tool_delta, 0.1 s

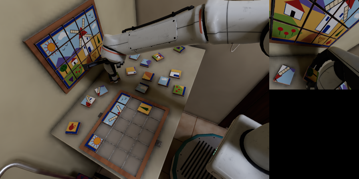R -153 541 511, -1 100 0, -34 0 94, 50, tips 21 31 176, 33 101 178, 9 102 177, -14 58 81, -31 58 73. Base. Camera 1437, -6 79 60, 100 8 0

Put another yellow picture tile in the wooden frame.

R509459493500500509485t502517496i499491498m500493498r500502498l500501499 B500500500
